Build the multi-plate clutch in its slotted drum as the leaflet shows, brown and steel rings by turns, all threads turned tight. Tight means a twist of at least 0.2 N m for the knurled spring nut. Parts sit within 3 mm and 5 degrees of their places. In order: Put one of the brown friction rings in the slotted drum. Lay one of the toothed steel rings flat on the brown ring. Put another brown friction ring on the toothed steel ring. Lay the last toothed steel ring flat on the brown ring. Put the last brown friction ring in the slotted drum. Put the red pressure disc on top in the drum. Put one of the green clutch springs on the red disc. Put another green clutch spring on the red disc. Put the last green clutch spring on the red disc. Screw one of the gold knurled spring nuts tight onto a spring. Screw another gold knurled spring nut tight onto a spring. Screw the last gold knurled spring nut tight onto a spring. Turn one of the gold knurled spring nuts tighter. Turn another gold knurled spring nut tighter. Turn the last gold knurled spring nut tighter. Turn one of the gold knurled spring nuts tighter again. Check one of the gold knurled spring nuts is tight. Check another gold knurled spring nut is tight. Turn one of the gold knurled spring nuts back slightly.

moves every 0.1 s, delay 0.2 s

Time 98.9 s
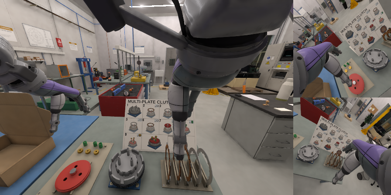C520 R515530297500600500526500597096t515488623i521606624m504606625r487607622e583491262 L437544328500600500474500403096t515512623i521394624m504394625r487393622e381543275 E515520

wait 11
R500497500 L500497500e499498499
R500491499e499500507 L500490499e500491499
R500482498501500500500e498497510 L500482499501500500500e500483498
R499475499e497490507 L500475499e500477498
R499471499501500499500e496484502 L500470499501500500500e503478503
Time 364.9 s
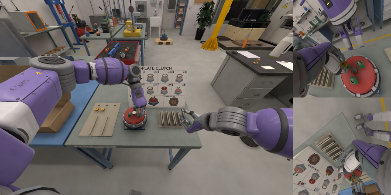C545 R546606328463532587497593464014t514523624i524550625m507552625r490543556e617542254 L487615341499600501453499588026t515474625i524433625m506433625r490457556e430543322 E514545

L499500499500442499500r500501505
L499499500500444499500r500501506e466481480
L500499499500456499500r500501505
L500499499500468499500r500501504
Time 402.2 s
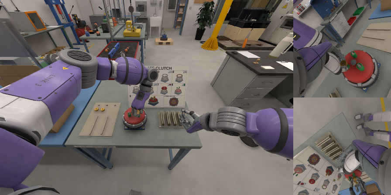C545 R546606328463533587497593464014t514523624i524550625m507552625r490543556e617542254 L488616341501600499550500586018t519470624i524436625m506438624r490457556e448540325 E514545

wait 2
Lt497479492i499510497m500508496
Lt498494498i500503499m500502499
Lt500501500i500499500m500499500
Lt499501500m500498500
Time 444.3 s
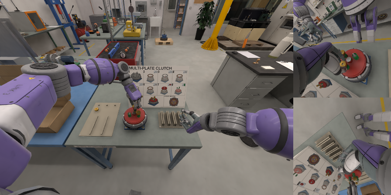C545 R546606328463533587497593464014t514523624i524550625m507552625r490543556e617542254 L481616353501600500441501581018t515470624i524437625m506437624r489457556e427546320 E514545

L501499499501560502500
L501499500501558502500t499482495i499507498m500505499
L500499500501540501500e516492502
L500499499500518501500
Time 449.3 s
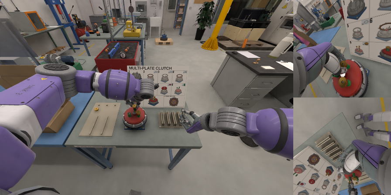C545 R546606328463533587497593464014t514523624i524550625m507552625r490543556e617542254 L481616353500600499576500435021t515471624i524436626m506436625r490460566e430547321 E514545

L499500500500558499500t503474490i498513495m499511495r500500497e455483480
L500499500500558500500t503471489i498515495m499513495
L500500500500557500500t503470487i498516494r500500497
L500500500500555499500e471485481
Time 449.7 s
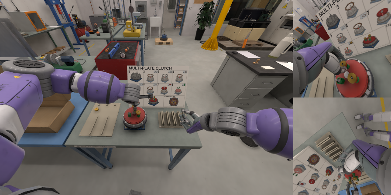C545 R546606328463532587497593464014t514523624i524550625m507552625r490543556e617542254 L481616353500600499516500401018t515470624i524437625m506437624r490460562e415542315 E514545

L500500499499553499500m500513494r500499497e484477489
L500500500499544499500
L500499500500531499500e504478502
L500499500500525499500t505471488i496515494r500499498
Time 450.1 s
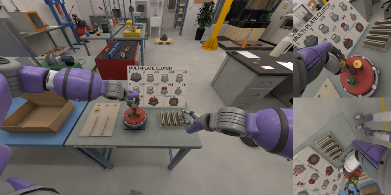C545 R546606328463533587497593464014t514523624i524550625m507552625r490543556e617542254 L481616352499600500441499419017t514469624i525438625m506437625r490459559e404535309 E514545

L500499500500522500500e508486506
L500500501500522500500t505474490i497514495m500513495r500499499e502502502
L501500501500524500500t503477492i497513496m500511496r500499499
L501499500500528500500t503475490i497514495m500511495e496529497
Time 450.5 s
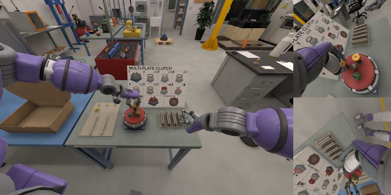C545 R546606328463533587497593464014t514523624i524550625m507552625r490543556e617542254 L481616353499600500415499448017t515469624i524437625m506437625r490458556e406527310 E514545

L501500500500532500500t503471488i497515494m499512494e498535499
L500500500499533500500t503469487i498516494m499512494e505532502
L500500500499541500500
L500499499500551500500m500512495
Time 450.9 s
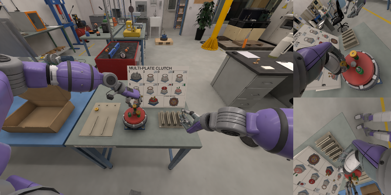C545 R546606328463533587497593464014t514523624i524550625m507552625r490543556e617542254 L481616353499600500401499484017t516470624i524437625m506438624r490457555e405537309 E514545

L501500499500558499500
L501499499500559500500e551507524
L501499499500554500500
L501499499500549501500
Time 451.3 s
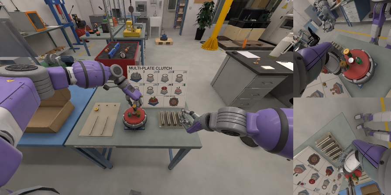C545 R546606328463533587497593464014t514523624i524550625m507552625r490543556e617542254 L481616353500600500413500549017t516469624i525438625m506437624r490457555e416545315 E514545

L500500499500544501500e542497513
L500499499500540501500
L500499499500537502500t500470487
L499499499501536502500
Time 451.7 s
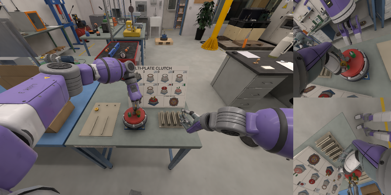C545 R546606328463533587497593464014t514523624i524550625m507552625r490543556e617542254 L481616353501600500465501594017t517470624i525438625m506438624r490457555e435546322 E514545

L499499499501534501500e521494504
L499499499501533501500
L499499500500532501500
L499499500500530501500t497470487m500510495
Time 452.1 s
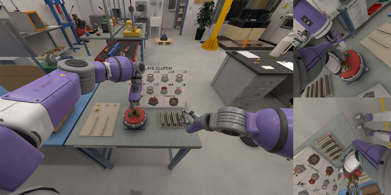C545 R546606328463533587497593464014t514523624i524550625m507552625r490543556e617542254 L481616353501600500515500599017t518470624i524437625m506439624r490457555e445545324 E514545

L499499500501521502500
hold
L499499500501503501500
Lt495470488
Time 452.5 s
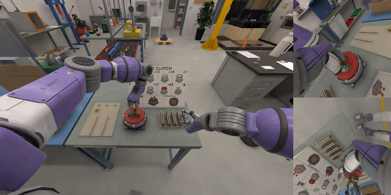C545 R546606328463533587497593464014t514523624i524550625m507552625r490543556e617542254 L481616353501600499551500586017t519470624i525437625m506439624r490457555e450544325 E514545

Lt496474490i497514495m500508496
Lt498489497i499506499m500504499
Lt501500500i501500500m500500499
Lt500501500i500499500m500499500
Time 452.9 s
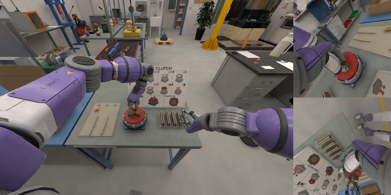C545 R546606328463533587497593464014t514523624i524550625m507552625r490543556e617542254 L481616353500600500553500585017t519470624i524437625m506439624r490457555e450544325 E514545

Lt500501500i500498500m500498500
Lt499501500i500498500m500498500
Lt499504500i500496500m500496500r500500501
Lt497508499i500493499m500491500r500502505
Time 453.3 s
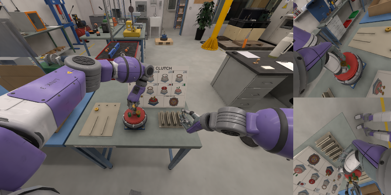C545 R546606328463533587497593464014t514523624i524550625m507552625r490543556e617542254 L481616353500600500553500585022t520473624i525435626m506436625r490457555e450544325 E514545

Lt497506500i499494500r500502507
Lt497503500i499496500m500495501r500503507
Lr500501505
Lr500500504
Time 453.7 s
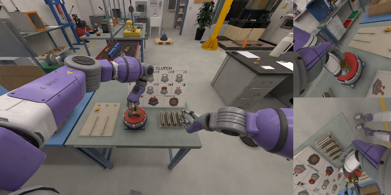C545 R546606328463533587497593464014t514523624i524550625m507552625r490543556e617542254 L481616353500600500553500585037t517479624i524428625m506428625r490459561e450544325 E514545

Lt499500500
L500499500500496500500
L500496500500491500500
L497491500500481500500e491496501
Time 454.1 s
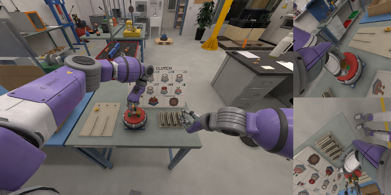C545 R546606328463533587497593464014t514523624i524550625m507552625r490543556e617542254 L481616353500600500553500585038t516480624i524427626m506427625r490460566e450544325 E514545

L495488501500471500500e484494500
L489489502500462500500e475496498
L483492503500457500500e465499495
L476495505500454500500e457500492
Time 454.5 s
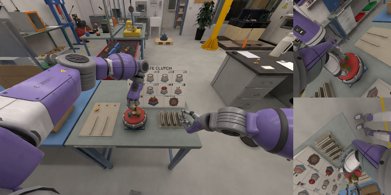C545 R546606328463533587497593464014t514523624i524550625m507552625r490543556e617542254 L480612353500600500524500597038t515480624i524427626m506427625r490460566e446542325 E514545

L472499505500453499500e452501488
L472500506500455499500e451500484
L470500506500454500500e450499480
L470502505500454500500e450499476
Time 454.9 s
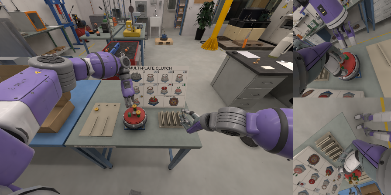C545 R546606328463532587497593464014t514523624i524550625m507552625r490543556e617542254 L470610355500600500460500592038t515480624i524427626m506427625r490460566e430542322 E514545

L470500506500453499500e450496472
L471501505500454499500e455496470
L470502505500454500500e457496467
L470500506501454500500e461494465
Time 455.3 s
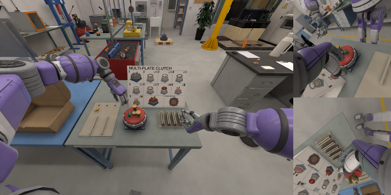C545 R546606328463533587497593464014t514523624i524550625m507552625r490543556e617542254 L458611357500600500412500548038t515480624i524427626m506427625r490460566e410541312 E514545

L470502505500454500500e466494465
L468503506501454500500e470494465
L466508507501454500500e475495468
L461514508501453500500e480497472
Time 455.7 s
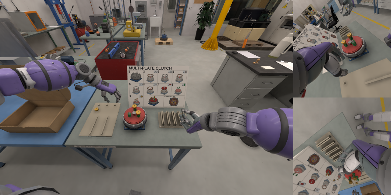C545 R546606328463532587497593464014t514523624i524550625m507552625r490543556e617542254 L446611360499600499401499484038t515480624i524427626m506427625r490460566e394539299 E514545

L459519508500454499500
L458519508501457499500
L460521507500461500500
L462522508500463501500
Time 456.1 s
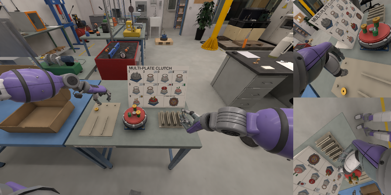C545 R546606328463532587497593464014t514523624i524550625m507552625r490543556e617542254 L429617363500600499432500426038t515480624i524427626m506427625r490460566e385537287 E514545

L462525508500464501500
L465526507501467501500
L474525506501475501500
L483522504500484501500
